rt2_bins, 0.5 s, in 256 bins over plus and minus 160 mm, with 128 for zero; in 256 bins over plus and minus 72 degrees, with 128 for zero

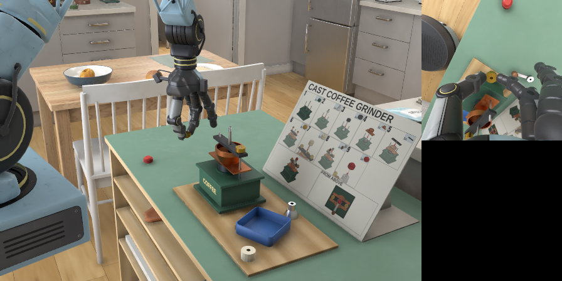R 665 311 945, -1 -1 -100, 94 34 -1, 19, tips 0 -23 175, 30 94 176, 0 19 178, -30 95 176. Camera -69 -703 1445, 58 72 -39, 78 -63 0

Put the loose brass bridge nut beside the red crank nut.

0 110 178 91 128 128 94 248 128 128 128 128 128 128 128 128 128 128 128 128
